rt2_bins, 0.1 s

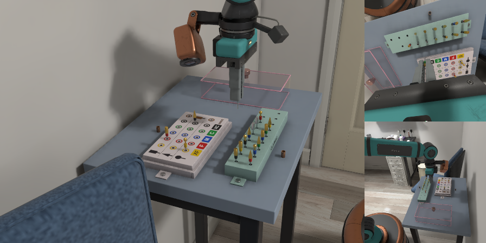R 429 418 103, -1 0 -100, -32 95 0, 6. Camera -24 1024 442, 63 -62 -47, -72 -69 -5

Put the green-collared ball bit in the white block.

0 136 138 125 128 128 128 242
